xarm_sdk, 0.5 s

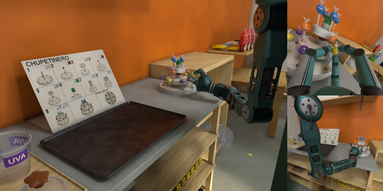R 550 -126 919, 96 -25 14, -25 -97 -7, 19, tips 0 -18 152, 16 9 152, -15 9 152. Base. Camera -341 796 1237, 79 -51 -33, -55 -84 -1
arm.set_servo_cartesian([550.4, -126.0, 918.7, -26.5, -81.0, -168.1])
arm.set_gripper_position(109)
arm.move_thumb(0.0, -17.8, 152.5)
arm.move_index(15.8, 9.1, 152.1)
arm.move_middle(-14.8, 8.6, 152.5)
base.move(0.0, 0.0, 0.0)

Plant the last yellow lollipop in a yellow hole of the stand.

arm.set_servo_cartesian([550.0, -125.7, 905.6, -26.5, -81.0, -168.1])
arm.set_gripper_position(20)
arm.move_thumb(0.0, -10.6, 149.3)
arm.move_index(9.8, 3.1, 148.0)
arm.move_middle(-8.6, 4.4, 149.2)
base.move(0.1, 0.0, 0.0)
